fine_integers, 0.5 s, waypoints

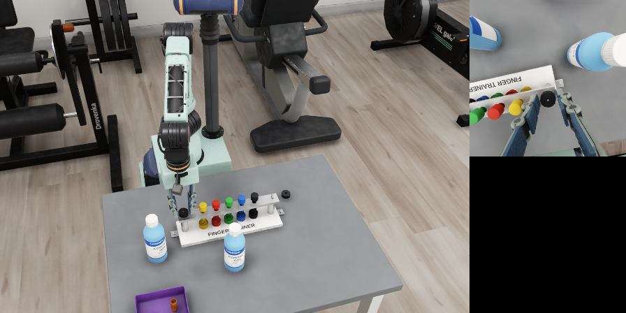R 411 -64 1008, 0 0 -100, 5 -100 0, 34. Base. Camera 1325 -161 2034, -72 20 -67, 26 97 1
41118,-6401,100831,-31380,-756,57,3412,0,0,0

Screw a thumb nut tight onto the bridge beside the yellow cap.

40953,-6509,100880,-27876,-14304,-11,3929,-2,3,1
